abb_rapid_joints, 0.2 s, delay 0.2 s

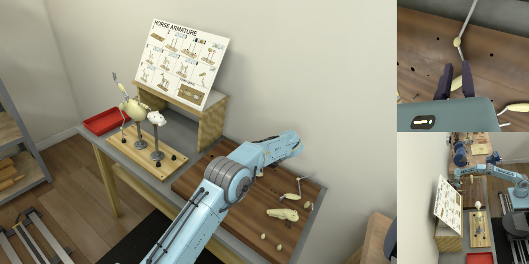R joints -2 58 -16 49 -120 -76 -23, 792 8 38, 26 32 -91, 43 -88 -19, 19. Torso joints 462. Base. Camera 65 -161 714, 64 47 -61, 62 -78 6
MoveAbsJ [-1.6,58.4,-16.4,49.3,-120.2,-75.8,-22.8], vmax, fine, tool0;
g_MoveTo 19.0;
Set_torso [462.3];
Set_base [0.0,0.0,0.0];

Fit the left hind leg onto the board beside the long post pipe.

MoveAbsJ [-0.2,62.4,-14.6,42.0,-119.7,-81.4,-23.3], vmax, fine, tool0;
g_MoveTo 16.9;
Set_base [0.0,0.1,0.0];
